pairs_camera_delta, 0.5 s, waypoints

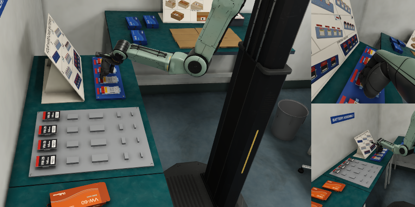R -269 -136 1635, -35 78 52, -20 -60 78, 0, tips 27 52 97, 24 56 148, 8 53 90, -13 49 80. Base. Camera 911, 9 -80 -59

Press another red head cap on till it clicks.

position x=-1 y=+12 z=+8 rotation rx=-0.2 ry=-0.1 rz=-0.1 thumb thumb_x=+0 thumb_y=+0 thumb_z=+0 index index_x=-1 index_y=+2 index_z=+1 middle middle_x=+0 middle_y=+0 middle_z=+0 ring ring_x=+0 ring_y=+0 ring_z=+0 | base forward=+0 left=+0 turn_left=+0.0
